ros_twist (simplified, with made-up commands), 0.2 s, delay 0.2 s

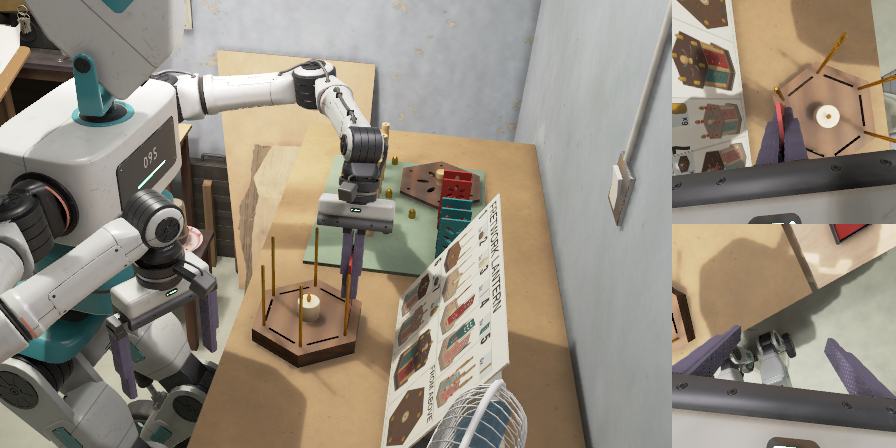R 319 -299 147, 0 0 -100, -50 -87 0, 128. L 513 -2 106, 5 -34 -94, -99 -14 0, 3. Base. Camera 735 -1008 948, -20 80 -56, 96 27 4

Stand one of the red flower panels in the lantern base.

right_twist: {linear: {x: 0.000, y: 0.000, z: 0.000}, angular: {x: 0.00, y: 0.00, z: 0.00}}
right_gripper: {position: 0.128}
left_twist: {linear: {x: 0.000, y: 0.000, z: 0.000}, angular: {x: 0.00, y: 0.00, z: 0.00}}
left_gripper: {position: 0.000}
cmd_vel: {linear: {x: 0.000, y: 0.000}, angular: {z: 0.00}}
